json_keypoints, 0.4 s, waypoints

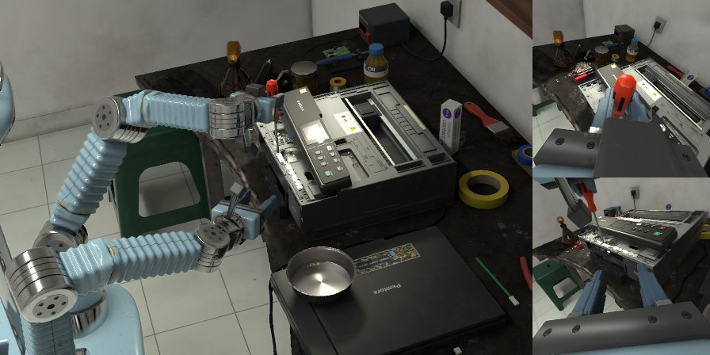R 511 3 164, 57 79 -24, 81 -59 0, 48. L 588 208 271, 54 75 -38, 81 -58 0, 24. Camera 338 -1365 1298, 11 78 -62, 98 -19 -7
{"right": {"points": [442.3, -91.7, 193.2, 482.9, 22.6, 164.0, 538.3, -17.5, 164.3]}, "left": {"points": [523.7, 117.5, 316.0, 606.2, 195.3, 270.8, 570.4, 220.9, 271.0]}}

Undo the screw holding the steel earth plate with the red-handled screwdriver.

{"right": {"points": [443.1, -91.3, 192.8, 483.6, 23.0, 163.4, 539.1, -17.1, 163.7]}, "left": {"points": [503.9, 141.0, 327.6, 596.6, 202.4, 281.2, 583.9, 218.2, 281.2]}}
